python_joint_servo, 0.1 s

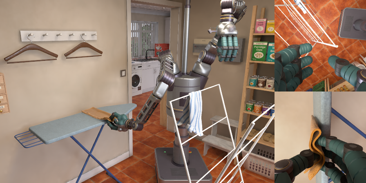R joints 7 98 -51 83 -37 59 -21, 269 -719 887, -70 -70 -14, 10 10 -99, 2, tips 0 -15 232, 37 -4 231, 0 15 236, -37 -4 230. L joints 10 22 40 89 -33 83 40, 638 117 1496, 5 0 -100, -99 -9 -5, 42, tips 0 37 232, 37 -34 234, 0 -34 235, -37 -34 235. Torso joints 298. Camera 2117 -471 1646, -97 0 -25, 0 100 -1
right.servo_j([0.124, 1.705, -0.890, 1.452, -0.645, 1.021, -0.371])
right.gripper.move(0.002)
right.move_thumb(0.000, -0.015, 0.232)
right.move_index(0.037, -0.004, 0.231)
right.move_middle(0.000, 0.015, 0.236)
right.move_ring(-0.037, -0.004, 0.230)
left.servo_j([0.182, 0.378, 0.706, 1.556, -0.573, 1.451, 0.701])
left.gripper.move(0.042)
left.move_thumb(0.000, 0.037, 0.232)
left.move_index(0.037, -0.034, 0.234)
left.move_middle(0.000, -0.034, 0.235)
left.move_ring(-0.037, -0.034, 0.235)
torso.move(0.298)

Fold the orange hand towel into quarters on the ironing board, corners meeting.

right.servo_j([0.124, 1.706, -0.890, 1.451, -0.644, 1.022, -0.371])
right.gripper.move(0.000)
right.move_thumb(0.000, 0.005, 0.223)
right.move_index(0.037, -0.005, 0.230)
right.move_middle(0.000, -0.001, 0.230)
right.move_ring(-0.037, -0.005, 0.230)
left.gripper.move(0.043)
left.move_middle(0.000, -0.035, 0.235)
